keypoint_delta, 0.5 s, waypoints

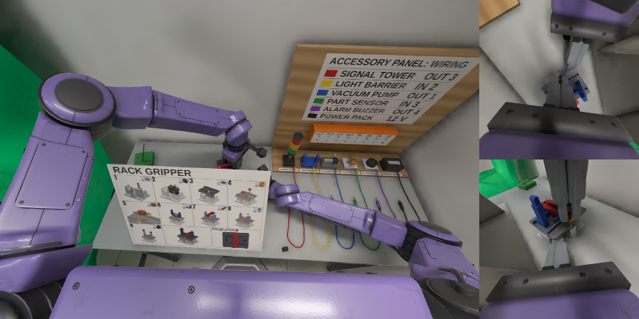R -5 667 335, -76 42 49, 54 0 84, 0. L -10 613 368, 0 100 0, -58 0 -81, 5. Base. Head 1 58. Camera 1538, 0 84 54, 100 0 0

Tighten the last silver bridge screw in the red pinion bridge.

R500503500499502496504502503 L502500505515500481486500520 B500500500
